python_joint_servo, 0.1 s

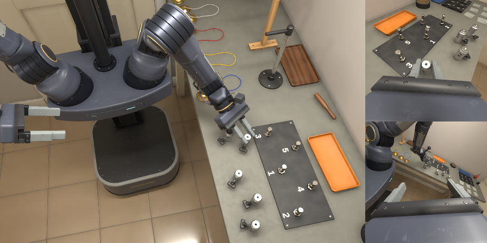R joints -12 5 -19 106 46 80 41, 378 -108 323, 0 90 -43, 88 21 43, 110. L joints -19 45 -64 136 164 51 30, 423 422 55, 71 41 -57, 50 -87 0, 27. Torso joints 527. Camera 813 110 976, -48 11 -87, 25 97 -2
right.servo_j([-0.206, 0.081, -0.325, 1.855, 0.807, 1.401, 0.723])
right.gripper.move(0.110)
left.servo_j([-0.336, 0.794, -1.118, 2.378, 2.858, 0.894, 0.520])
left.gripper.move(0.027)
torso.move(0.527)

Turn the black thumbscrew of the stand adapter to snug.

right.servo_j([-0.214, 0.083, -0.318, 1.861, 0.808, 1.381, 0.721])
left.servo_j([-0.351, 0.775, -1.130, 2.378, 2.850, 0.876, 0.517])
left.gripper.move(0.000)
